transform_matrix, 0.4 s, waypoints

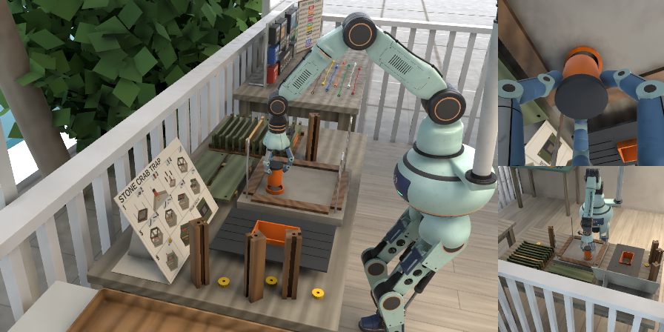R 513 -69 129, -1 0 -100, -34 94 0, 50, tips 0 -32 146, 28 17 146, -29 17 146. Base. Camera 692 1460 951, -5 -88 -47, -100 4 3
matrix: -0.942 -0.336 -0.013 0.513 -0.336 0.942 -0.002 -0.069 0.013 0.002 -1.000 0.129; gripper: 0.050; thumb: 0.000 -0.032 0.146; index: 0.028 0.017 0.146; middle: -0.029 0.017 0.146
base: 0.000 0.000 0.000

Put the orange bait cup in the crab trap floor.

matrix: -0.942 -0.336 -0.013 0.511 -0.336 0.942 -0.002 -0.067 0.013 0.002 -1.000 0.119; gripper: 0.036; thumb: 0.000 -0.021 0.142; index: 0.014 0.010 0.141; middle: -0.014 0.007 0.141
